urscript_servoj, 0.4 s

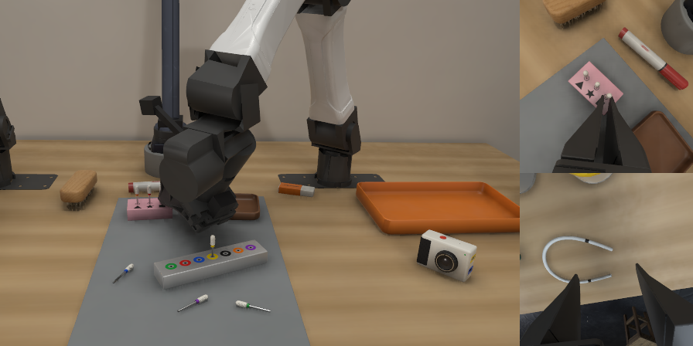R joints 1 25 72 83 91 3, 399 -298 127, 0 -2 -100, 4 100 -3, 75. L joints 40 24 110 55 55 77, 207 1 36, -47 -36 -81, -63 78 1, 8. Camera 908 45 344, -93 13 -36, 12 99 5
servoj([0.0123, 0.4428, 1.2580, 1.4458, 1.5956, 0.0552]) # right
rq_move(0) # right
servoj([0.7037, 0.4120, 1.9249, 0.9553, 0.9545, 1.3375]) # left
rq_move(227) # left

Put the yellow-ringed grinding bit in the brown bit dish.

servoj([0.6039, 0.4042, 1.7952, 1.1396, 0.9660, 1.2531]) # left
rq_move(220) # left
